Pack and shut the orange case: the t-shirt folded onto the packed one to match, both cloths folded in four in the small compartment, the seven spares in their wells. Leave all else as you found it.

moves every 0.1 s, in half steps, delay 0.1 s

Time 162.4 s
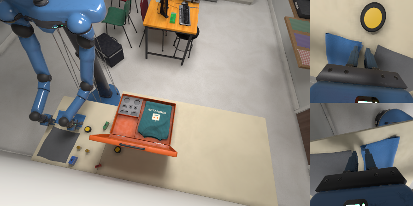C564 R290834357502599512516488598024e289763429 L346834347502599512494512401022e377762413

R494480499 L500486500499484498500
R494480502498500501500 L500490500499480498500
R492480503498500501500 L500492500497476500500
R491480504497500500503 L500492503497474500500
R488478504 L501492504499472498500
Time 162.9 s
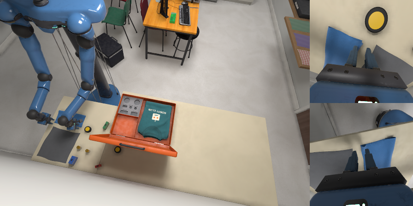C564 R289829357502600509516490598024e288764431 L346831347501600510513510401025e378763414

R485478506498500501504 L500492503500468500503
R480478510498500501500 L499494506500466500500
R477476512498500501500 L500494507499466498504
R473476514497500500500 L501494509497466500500
R470476517497500500500 L503494510497464500500
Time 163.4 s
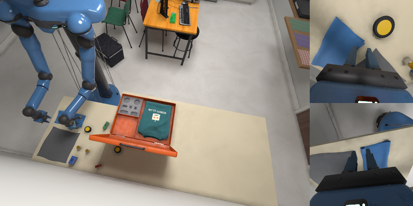C564 R283822359501600507516493599028e286766435 L346829349499600509543509410029e379764417

R468478521498500501500 L502494513499464498500
R465478520498500501503 L502494516500466500500
R460480524498500501500 L502494513498466501503
R459482525498500501500 L503496515497466500500
R459482525497500500500 L503498518499466498500
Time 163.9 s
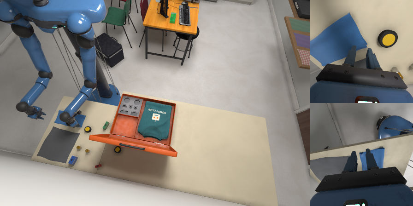C564 R273816365501600505516495599028e284768441 L347827352496600506570507429032e382767422

R457484526497500500504 L503496518500468500500
R457486526498500501500 L503496518500470500500
R459488525498500501500 L505498516499472498500
R460490524498500501500 L505500516499474498500
R462492523498500501500 L503498518498476501503
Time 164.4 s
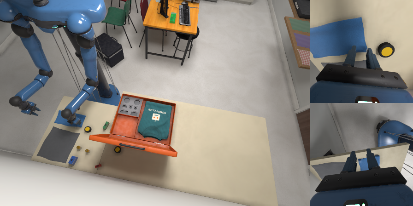C564 R263813371501600502516498599032e282769446 L348827357496600504587506451032e383768427

R465494523 L503498518500478500500
R466494522498500501503 L503498515500480500500
R467494519 L502500513499482498500
R470494517 L502500513499482498500
R473496517 L501500512500484500500
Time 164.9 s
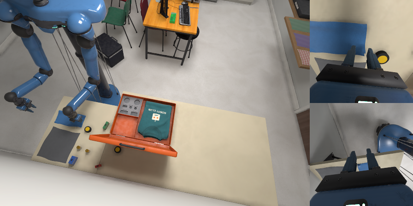C564 R253811377501600501516499599032e281770449 L348826361495600502595505470035e385770432

R475498516498500501500 L503500510500486500500
R476498515 L504500512500488500500
R481498514 L503500510500490500500
R487498509 L502498506500494500500
hold
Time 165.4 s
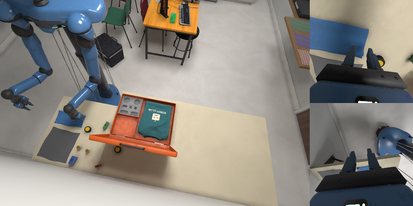C564 R246810381500600500516500599035e280770451 L349826364495600501598505483035e387771435

L500500500
hold
L500502500
L500508500
L500518500
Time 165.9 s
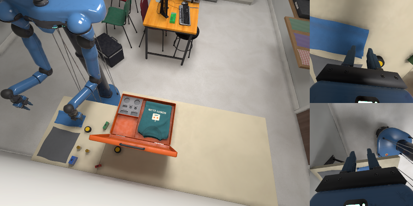C564 R246810381500600500516500599035e280770451 L349827364495600502598505483035e387771435

L499528498
L499538498
L498540497
L499538496
L500532497
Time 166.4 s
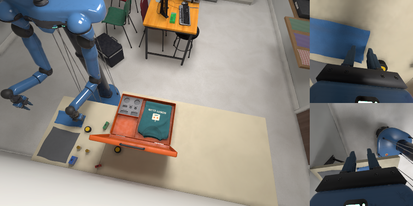C564 R246810381500600500516500599035e280770451 L349836364495600502598505483035e386770434

L500522500
L500510500
hold
L500500500
hold
hold
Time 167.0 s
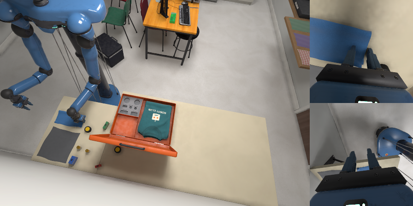C564 R246810381500600500516500599035e280770451 L349840363495600502598505483035e386770434

L500502500
L500504500
L500504500
L500504500
L498506501
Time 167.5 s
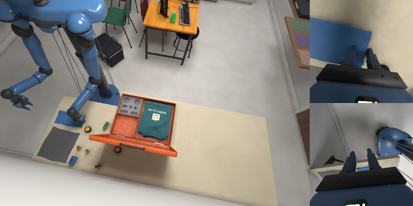C564 R246810381500600500516500599035e280770451 L349841363495600502598505483035e386770433

L498506501
hold
L500506500500500500496
L498506501
L497506502501500502493
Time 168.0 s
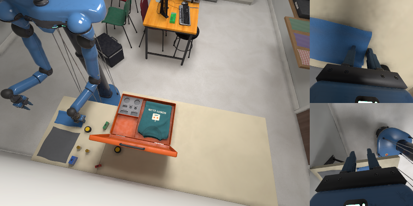C564 R246810382500600500516500599035e280770451 L349842363496600501599504484036e386770433

L497504502
L497504502500500500494
hold
L497506502500500500497
L497506502
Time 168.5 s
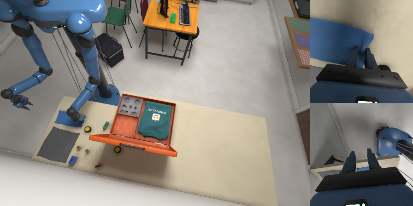C564 R246810382500600500516500599035e280770451 L348842363495600501599505484021e386770433

L497504502500500500496
L495506504
L497506502502500499496
L497506502
L497506502500500500493
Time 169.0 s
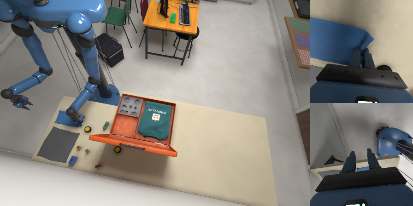C564 R246810382500600500516500599035e280770451 L347841363495600501599505484013e385770433

L492506503500500500494
L491506504
L492506503
hold
hold
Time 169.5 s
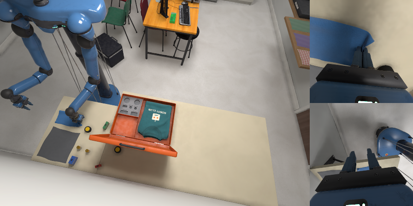C564 R246810382500600500516500599035e280770451 L345841364495600501599505484007e385770433

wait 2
L500500503
L498494504
L497488502
L497484500
L496482501
